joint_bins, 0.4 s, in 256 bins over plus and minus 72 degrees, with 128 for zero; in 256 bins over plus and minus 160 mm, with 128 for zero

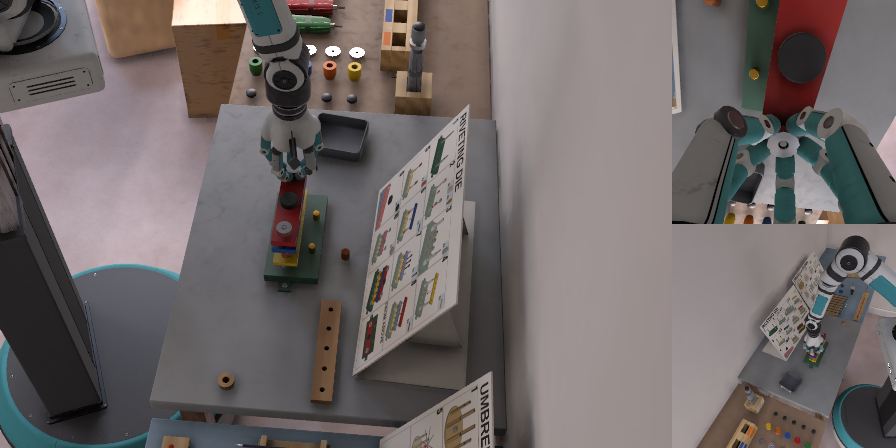R joints 21 47 119 1 15 -136, 455 -154 131, 0 0 -100, -40 92 0, 22, tips 0 -19 146, 17 -7 146, 11 15 146, -10 16 147, -18 -5 147. Torso joints 885. Base. Camera 191 -1216 1346, 19 59 -79, 95 -31 0

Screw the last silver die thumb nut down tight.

128 128 128 128 127 207 10 128 132 125 123 130 123 125 124 124 131 123 124 134 129 124 128 128 128 128
